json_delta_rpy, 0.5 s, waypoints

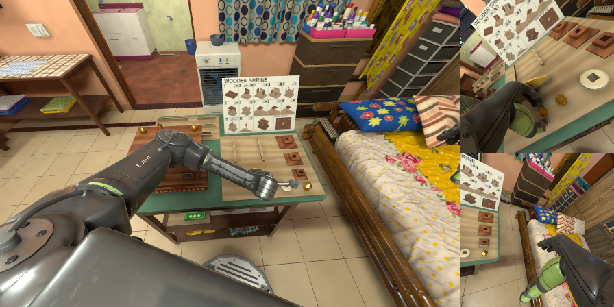R 410 -322 1182, 0 0 -100, 96 -26 0, 96, tips 15 -12 123, 21 106 124, 4 106 125, -13 107 122, -28 104 102. L 445 19 797, 1 0 -100, -93 -38 0, 36, tips 15 -21 124, 24 -72 126, 6 -72 125, -10 -40 66, -22 -39 59. Base. Head 18 50. Camera 96 22 1418, 61 20 -77, 31 -95 0

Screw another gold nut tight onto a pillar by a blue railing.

{"right": {"position": {"x": -0.1, "y": 0.2, "z": 0.1}}, "left": {"position": {"x": -0.4, "y": -0.2, "z": -11.1}, "rotation": {"roll": 0.1, "pitch": 0.1, "yaw": 0.0}, "grip": 0.16, "thumb": {"thumb_x": 1.0, "thumb_y": -11.0, "thumb_z": -0.8}, "index": {"index_x": 0.2, "index_y": 12.3, "index_z": -1.0}, "middle": {"middle_x": 0.0, "middle_y": 11.4, "middle_z": 0.2}, "ring": {"ring_x": 0.0, "ring_y": 0.0, "ring_z": 0.2}, "little": {"little_x": 0.2, "little_y": -0.2, "little_z": 0.0}}}
